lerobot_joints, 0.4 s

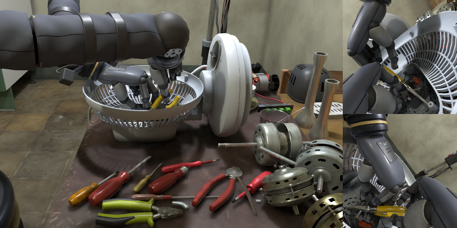R joints 76 2 -71 31 115 -67 -89, 671 49 98, 17 24 -96, -21 96 21, 9, tips 15 30 125, 15 64 126, 6 43 74, -10 40 66, -21 39 60. L joints 91 18 -123 97 -161 68 -67, 627 51 50, 39 5 -92, -92 1 -39, 0, tips 14 -40 122, 23 -48 125, 6 -57 125, -10 -41 60, -22 -40 54. Torso joints 350. Camera 666 -646 396, 3 89 -45, 100 -2 2
{"right_j1.pos": 76.0, "right_j2.pos": 2.3, "right_j3.pos": -70.8, "right_j4.pos": 30.9, "right_j5.pos": 114.8, "right_j6.pos": -67.4, "right_j7.pos": -89.4, "right_grip.pos": 9, "right_thumb_x.pos": 14.6, "right_thumb_y.pos": 30.3, "right_thumb_z.pos": 124.6, "right_index_x.pos": 15.0, "right_index_y.pos": 64.1, "right_index_z.pos": 126.0, "right_middle_x.pos": 5.9, "right_middle_y.pos": 43.4, "right_middle_z.pos": 73.9, "right_ring_x.pos": -9.5, "right_ring_y.pos": 40.0, "right_ring_z.pos": 66.1, "right_little_x.pos": -21.3, "right_little_y.pos": 39.2, "right_little_z.pos": 59.6, "left_j1.pos": 90.9, "left_j2.pos": 18.1, "left_j3.pos": -122.7, "left_j4.pos": 97.0, "left_j5.pos": -160.8, "left_j6.pos": 68.2, "left_j7.pos": -67.5, "left_grip.pos": 0, "left_thumb_x.pos": 14.0, "left_thumb_y.pos": -39.6, "left_thumb_z.pos": 122.5, "left_index_x.pos": 22.7, "left_index_y.pos": -47.8, "left_index_z.pos": 124.5, "left_middle_x.pos": 6.0, "left_middle_y.pos": -57.3, "left_middle_z.pos": 125.1, "left_ring_x.pos": -9.5, "left_ring_y.pos": -40.9, "left_ring_z.pos": 60.4, "left_little_x.pos": -21.5, "left_little_y.pos": -40.3, "left_little_z.pos": 54.3, "t1.pos": 349.7}

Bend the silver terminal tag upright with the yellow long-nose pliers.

{"right_j1.pos": 76.0, "right_j2.pos": 1.4, "right_j3.pos": -70.6, "right_j4.pos": 29.0, "right_j5.pos": 114.9, "right_j6.pos": -67.9, "right_j7.pos": -90.4, "right_grip.pos": 0, "right_thumb_x.pos": 14.6, "right_thumb_y.pos": 36.3, "right_thumb_z.pos": 124.6, "right_index_x.pos": 16.0, "right_index_y.pos": 57.1, "right_index_z.pos": 126.0, "right_middle_x.pos": 5.7, "right_middle_y.pos": 43.6, "right_middle_z.pos": 74.0, "right_ring_x.pos": -9.6, "right_ring_y.pos": 39.8, "right_ring_z.pos": 65.4, "right_little_x.pos": -21.1, "right_little_y.pos": 39.3, "right_little_z.pos": 59.6, "left_j1.pos": 89.8, "left_j2.pos": 17.8, "left_j3.pos": -123.2, "left_j4.pos": 95.8, "left_j5.pos": -160.6, "left_j6.pos": 67.1, "left_j7.pos": -67.5, "left_grip.pos": 0, "left_thumb_x.pos": 16.0, "left_thumb_y.pos": -41.5, "left_thumb_z.pos": 122.3, "left_index_x.pos": 22.3, "left_index_y.pos": -46.2, "left_index_z.pos": 123.9, "left_middle_x.pos": 5.7, "left_middle_y.pos": -50.9, "left_middle_z.pos": 123.7, "left_ring_x.pos": -9.6, "left_ring_y.pos": -41.0, "left_ring_z.pos": 60.3, "left_little_x.pos": -21.4, "left_little_y.pos": -40.3, "left_little_z.pos": 54.2, "t1.pos": 349.0}
